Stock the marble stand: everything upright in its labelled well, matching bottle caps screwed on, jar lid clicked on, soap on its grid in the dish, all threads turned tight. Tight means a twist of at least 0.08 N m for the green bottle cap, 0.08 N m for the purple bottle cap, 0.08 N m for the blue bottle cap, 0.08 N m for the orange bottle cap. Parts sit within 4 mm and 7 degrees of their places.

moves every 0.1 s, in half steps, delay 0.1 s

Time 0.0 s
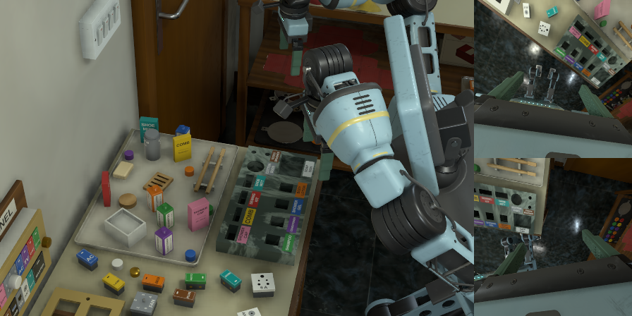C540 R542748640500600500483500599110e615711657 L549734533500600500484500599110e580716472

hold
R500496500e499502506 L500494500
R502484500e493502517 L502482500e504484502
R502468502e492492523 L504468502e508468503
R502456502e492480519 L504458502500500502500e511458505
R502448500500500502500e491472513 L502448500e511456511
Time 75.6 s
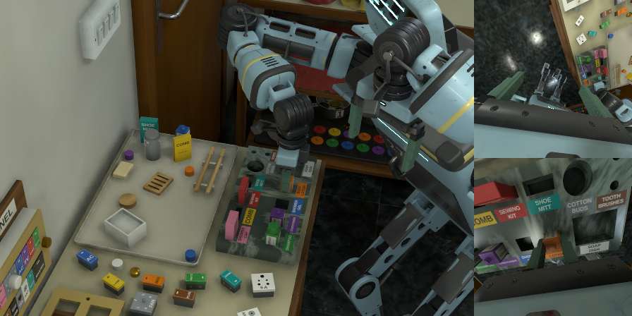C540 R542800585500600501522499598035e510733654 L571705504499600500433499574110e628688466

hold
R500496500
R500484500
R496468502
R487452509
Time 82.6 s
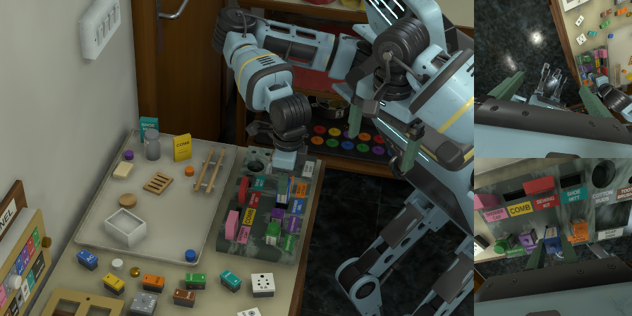C540 R538790571500600501522499598030e508728641 L571705504499600500433499574110e628688466

hold
hold
R500508500
R500516500
R500520500
R500520500500500502500
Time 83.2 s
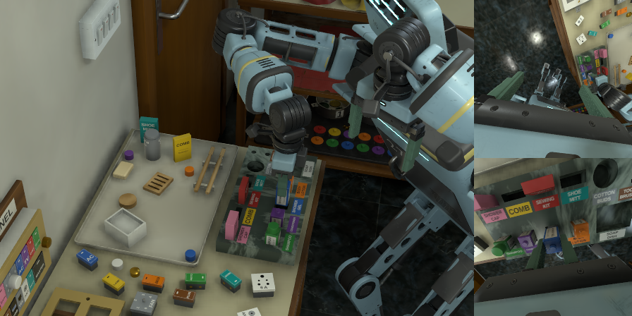C540 R538792571500600501522499598030e508729641 L571705504499600500433499574110e628688466

R500528500
R500534500
R500530500
R500522500e500506498
R500512500
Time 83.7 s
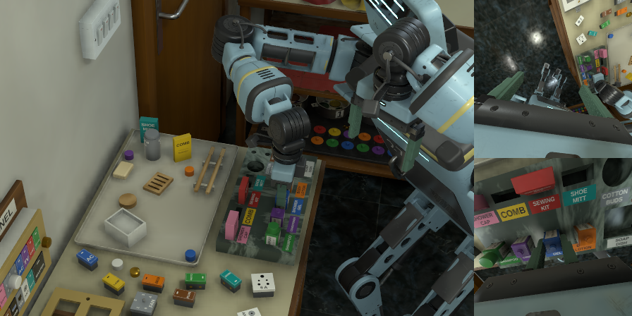C540 R538799571499600501522499598030e507733640 L571705504499600501433499574110e628688466

hold
hold
hold
R500502500500500500510
hold
hold
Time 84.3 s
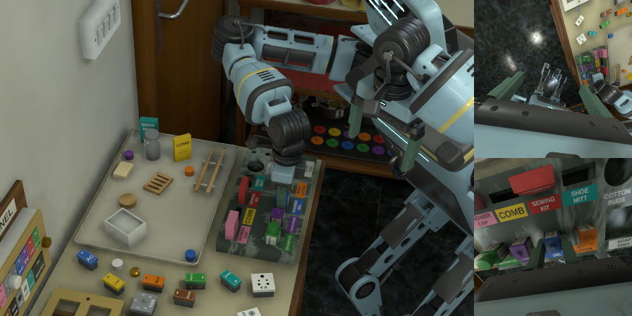C540 R538800571499600501522499598038e507733640 L572705504499600500433499574110e628688466

hold
R500490500
R500472500
R498448502500504500500
R494426505500508500500
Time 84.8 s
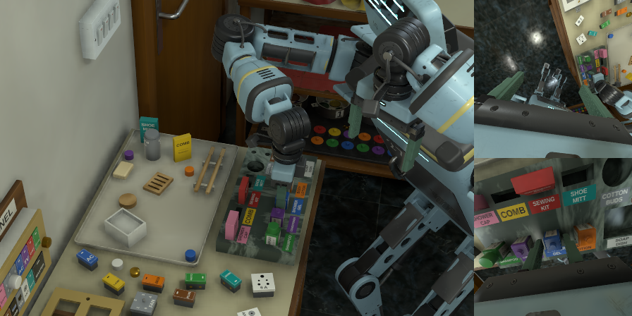C540 R538798571499600501522499598040e507732640 L571705504499600500433499574110e628688466

R479426516500522500500e511462533
R461446532500546498500e515470553
R440470548500568498500
R425490559500584500500
R420500566500594500500
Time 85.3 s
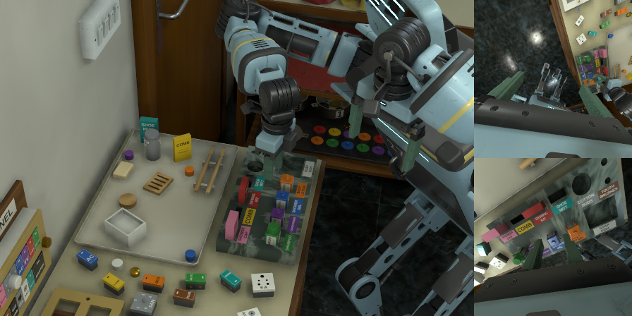C540 R530782577500600501553499585040e511725652 L572705504499600501433499574110e628688466

R418502566500596500500e525512574
R418502566500594500500e526512566
R419502564500594500500e525512558
R420502566502596500500
R418500566502594502500
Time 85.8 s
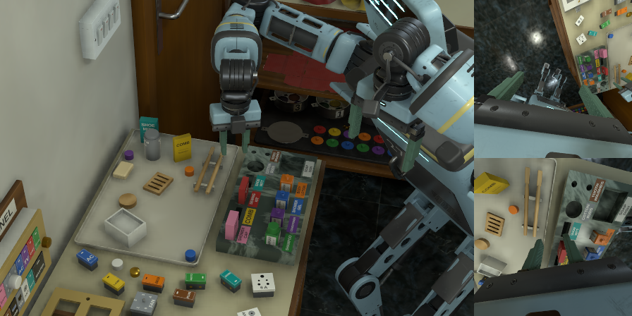C540 R507782595501600500600499510040e517729672 L572705504499600501433499574110e628689466

R417502564502594502500
R420502566500594500500
R423506561500590500500e512506519
R429514557500582500500e507504511
R445524541502562502500e505504508
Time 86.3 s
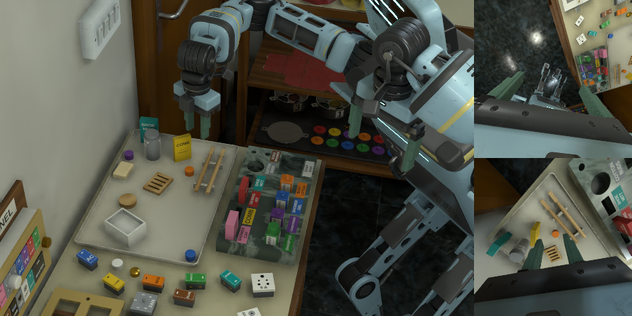C540 R485783613501600501570500428040e522732680 L571705504499600500433499574110e628688466

R470532525502536502500
R489526509500514500500
R496512502500504500500
hold
hold
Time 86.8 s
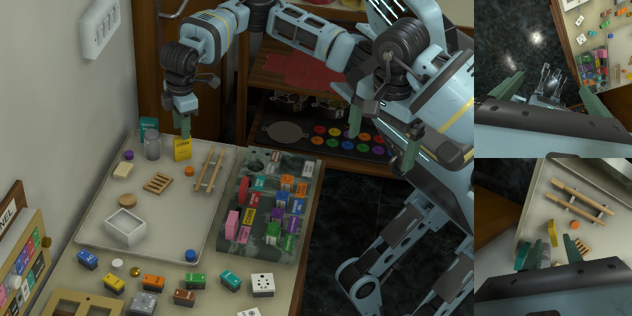C540 R477789620502600501543500410040e522734681 L571705504499600501433499574110e628688466

hold
hold
R500510498500500500486
R500520498
R500528500498500502500
R500530500
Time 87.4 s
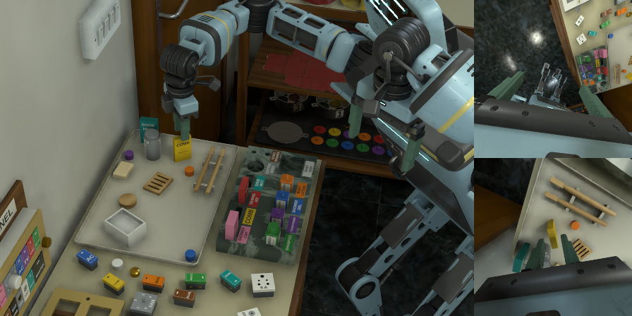C540 R477791619501600502543501410026e522734681 L572705504499600500433499574110e628688466

R500528500500500500500
R500520500
R500510500
hold
R500500500
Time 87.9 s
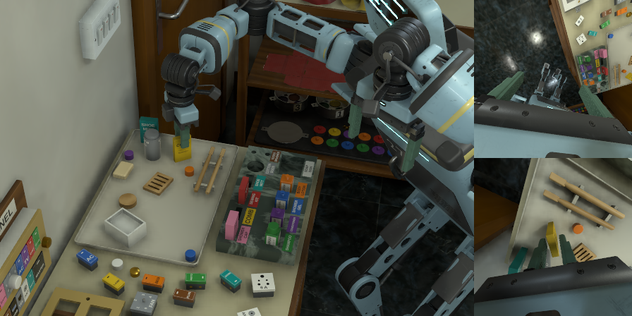C540 R477797619501600501543501410026e522736681 L571705504499600501433499574110e628688466

hold
hold
R500500500500500500485
hold
hold
R500500500500500500497
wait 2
R500492498
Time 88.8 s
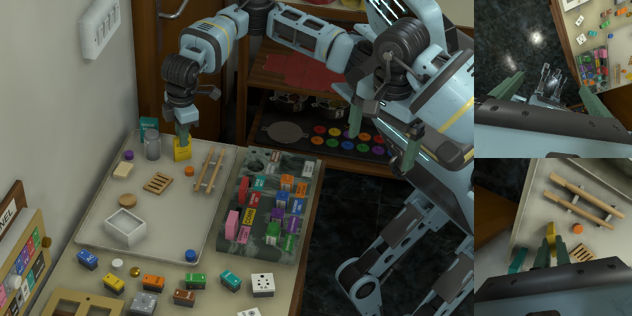C540 R477797619501600501543501410013e522736681 L571705504499600501433499574110e628688466

R502476496500498500500
R512458479500490500500
R530446453500478500500
R546444428500468500500
R554452409500460500500e475466450
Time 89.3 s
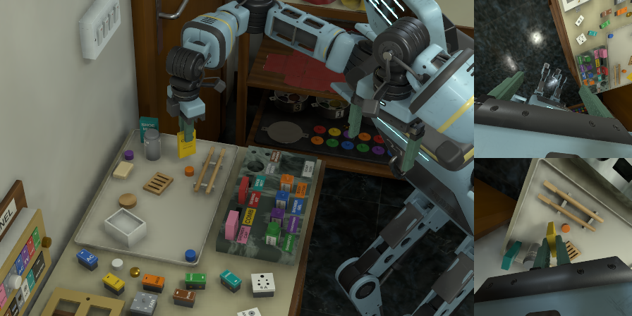C540 R482787612500600501553500415013e521734679 L571705504499600500433499574110e628688466

R559458400500456500500
R561458398500456500500
R561458398500454498500
R561458400500454498500e478464418
R559460402500456500500e484462415
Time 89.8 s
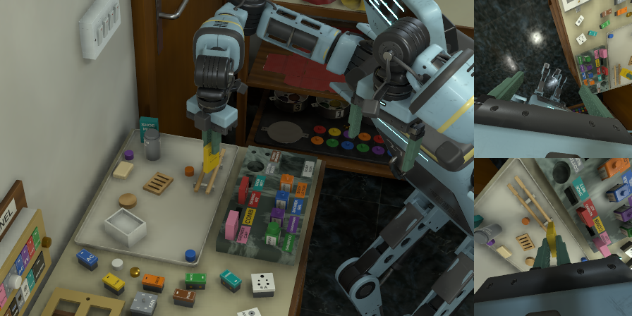C540 R498776585500600501583500445013e514725662 L571705504499600500433499574110e628688466

R558462404500458500500e488468415
R551478417500464500500e491480424
R538504436498472500500e493496442
R524538460498482498500e493512463
R510568481500492498500
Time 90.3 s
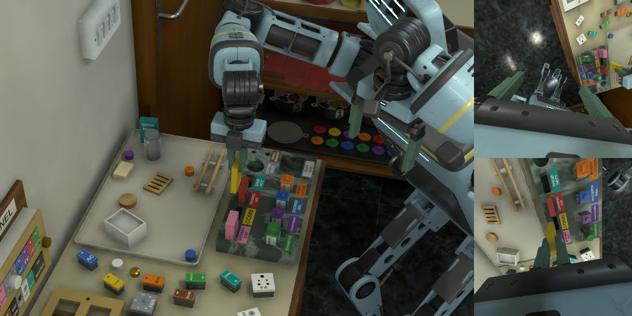C540 R511771563500600501597501476013e511718641 L572705504499600501433499574110e628688466

R501574494
R500558500
R500534500
R500514500
hold
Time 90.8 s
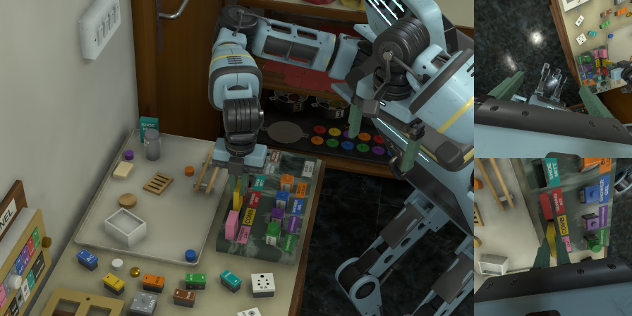C540 R512786561500600501597500478013e508725638 L571705504499600500433499574110e628688466

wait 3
R500506502500498500500
R500514502
R500520500
R500522500
R500528500
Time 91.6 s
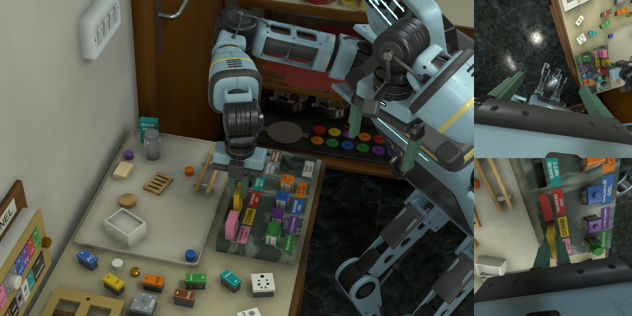C540 R512789561500600501598500478013e508727638 L571705504499600500433499574110e628688466

R500534500
R500530500
R500524500
R500512500
hold
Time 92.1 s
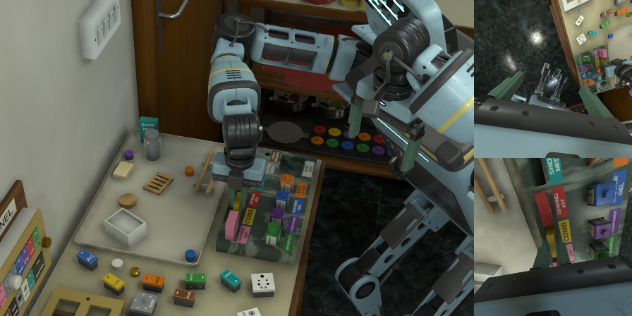C540 R512796562501600501598500478013e507731637 L571705504499600500433499574110e628688466

hold
R500502500500500500510
hold
hold
hold
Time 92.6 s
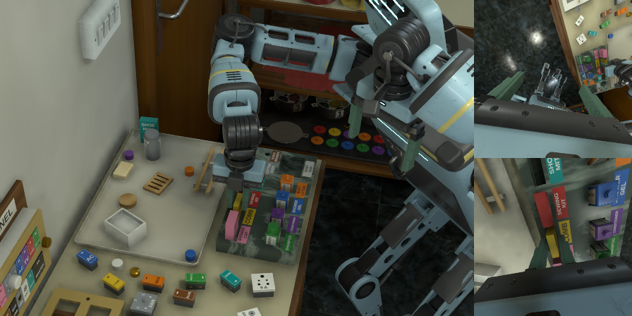C540 R512797562500600501598500478023e507731637 L571705504499600501433499574110e628688466

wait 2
R500484500500500500533
R498464502e504478502
R489448513500504500500e507468513
R476444528500508500500
R454458550500512500500
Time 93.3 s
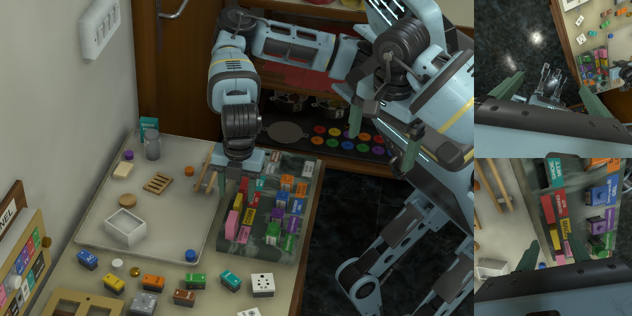C540 R510788563500600501597500476056e508727639 L572705504499600501433499574110e628688466

R436478570500516500500
R425492583500520500500
R420496590500522500500
R418498592500524500500e518508565
R420498590502524500500
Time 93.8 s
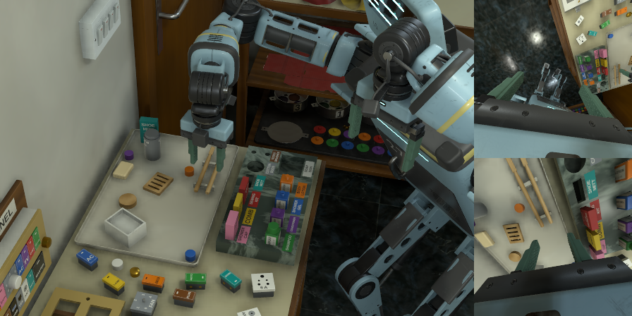C540 R491784585501600501591499459056e511728657 L571705504499600501433499574110e628689466

R420498590502522500500
R418500592500522500500
R418498592500522502500
R420498590502522502500e510504521
R431506579502520500500e507502513
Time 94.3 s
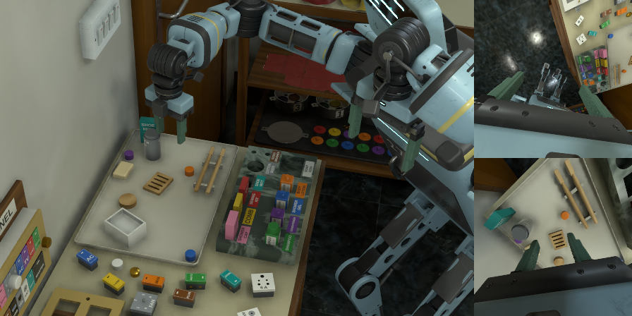C540 R469783610501600501580499441056e516731669 L571705504499600501433499574110e628688466

R441516564500516500500e503504506
R463528539500510502500e500510504
R484530518
R494518505
hold
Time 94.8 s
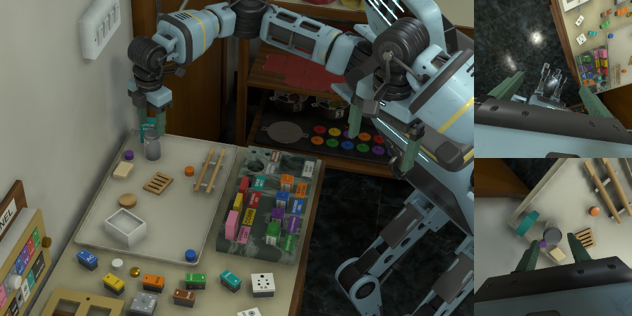C540 R458789622501600501574500433056e517733671 L571705504499600500433499574110e628689466

R500500500
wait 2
R500510500500502500500
R500524500
R500534500
R500538500
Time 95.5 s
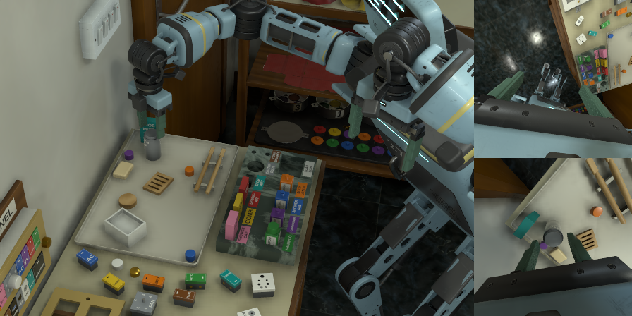C540 R458791622501600501573500432056e516734671 L572705504499600500433499574110e628689466

R500534500
R500524500
R500512500
hold
hold
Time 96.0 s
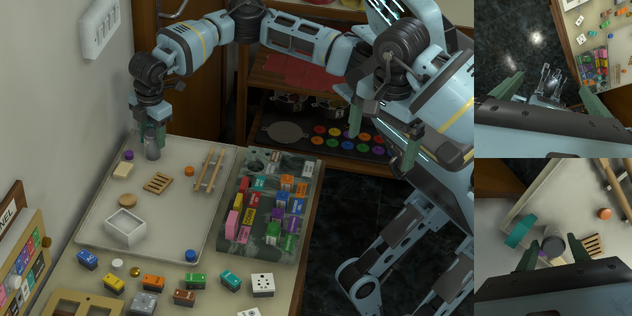C540 R458799622501600501573500432056e516737671 L571705504499600500433499574110e628689466

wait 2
R500500498500500500483
hold
R500500500
hold
R504492500500498500500
R510478497500496500496
